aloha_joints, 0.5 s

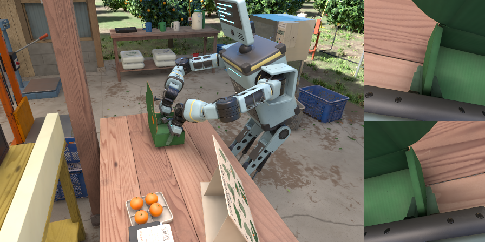R joints 105 26 -100 91 55 -67 74, 597 -113 34, 42 0 -91, 0 -100 0, 9. L joints 111 28 -108 94 58 -63 78, 591 132 34, 42 0 -91, 0 -100 0, 9. Torso joints 416. Base. Camera 823 1313 835, -22 -85 -48, -97 25 0
[1.933, 0.495, -1.890, 1.640, 1.008, -1.091, 1.368, 0.08, 1.830, 0.462, -1.742, 1.591, 0.962, -1.178, 1.300, 0.08, 0.416, 0.000, 0.000, 0.000]

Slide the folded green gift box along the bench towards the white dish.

[1.906, 0.428, -1.880, 1.456, 1.062, -1.040, 1.259, 0.26, 1.821, 0.397, -1.752, 1.414, 0.992, -1.112, 1.221, 0.28, 0.416, 0.000, 0.000, 0.000]
